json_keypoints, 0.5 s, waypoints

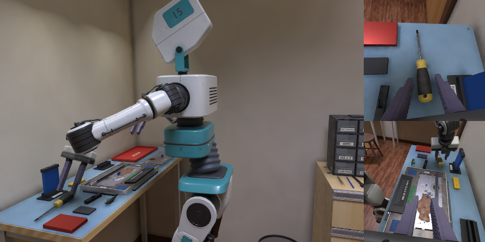R 373 -106 206, 0 78 -63, 100 -1 0, 26. L 461 319 49, 12 48 -87, 98 7 17, 48. Base. Camera -278 1112 449, 30 -94 -14, -95 -30 -2
{"right": {"points": [372.4, -199.5, 282.2, 349.6, -106.2, 206.5, 395.9, -106.4, 206.5]}, "left": {"points": [446.9, 261.8, 153.0, 494.6, 321.3, 54.3, 427.7, 316.8, 42.7]}, "base": [0.0, 0.0, 0.000]}

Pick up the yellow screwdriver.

{"right": {"points": [372.4, -199.5, 282.2, 349.9, -106.3, 206.5, 395.7, -106.5, 206.5]}, "left": {"points": [446.8, 261.4, 129.2, 475.5, 319.6, 27.3, 447.9, 317.7, 22.3]}, "base": [-0.1, 0.1, 0.000]}
